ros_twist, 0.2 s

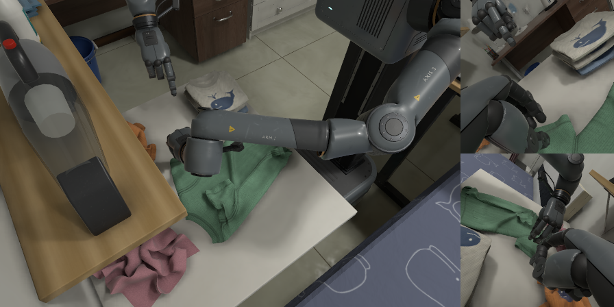R 567 -233 884, 3 8 -100, 33 94 9, 0, tips 35 78 94, 30 110 121, 6 40 65, -13 37 59. L 622 -31 797, -2 -17 -99, 7 98 -17, 13, tips 16 -32 124, 25 -61 125, 6 -62 124, -14 -62 121. Base. Camera 816 426 1496, -33 -47 -82, -82 58 0

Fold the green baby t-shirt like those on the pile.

right_twist: {linear: {x: 0.000, y: 0.000, z: 0.000}, angular: {x: 0.00, y: 0.00, z: 0.00}}
right_gripper: {position: 0.000}
right_thumb: {thumb_x: 0.000, thumb_y: 0.000, thumb_z: 0.000}
right_index: {index_x: 0.000, index_y: 0.000, index_z: 0.000}
right_middle: {middle_x: 0.000, middle_y: 0.000, middle_z: 0.000}
right_ring: {ring_x: 0.000, ring_y: 0.000, ring_z: 0.000}
left_twist: {linear: {x: 0.002, y: -0.031, z: -0.031}, angular: {x: 0.32, y: -0.04, z: -0.11}}
left_gripper: {position: 0.018}
left_thumb: {thumb_x: 0.000, thumb_y: 0.019, thumb_z: 0.000}
left_index: {index_x: 0.001, index_y: -0.014, index_z: 0.000}
left_middle: {middle_x: 0.000, middle_y: -0.016, middle_z: 0.000}
left_ring: {ring_x: -0.001, ring_y: -0.014, ring_z: 0.000}
cmd_vel: {linear: {x: 0.000, y: 0.000}, angular: {z: 0.00}}
